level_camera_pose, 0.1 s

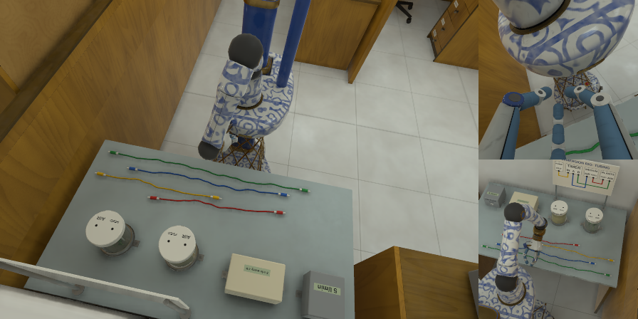R 8 951 694, 21 67 72, 40 61 -68, 25, tips 0 -20 146, 18 10 146, -18 10 146. Base. Camera 1102, 6 85 52, 100 -7 0
R502738424521567572540561432025t500500500i500500500m500500500 B500500500

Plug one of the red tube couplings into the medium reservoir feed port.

R517747404542575551490559420025t500499500
